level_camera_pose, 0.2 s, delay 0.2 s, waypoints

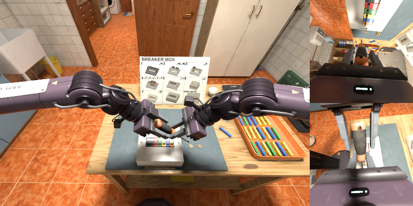R 65 434 246, -67 75 1, 1 0 100, 26. L 36 408 246, 72 69 -2, 1 1 100, 53. Base. Camera 647, 0 74 67, 100 0 0
R516609312433575501501500600026 L509602312572569498501501600053 B500500500

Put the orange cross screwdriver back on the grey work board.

R516608311433574502501499600000 L508601312572570498501501600053
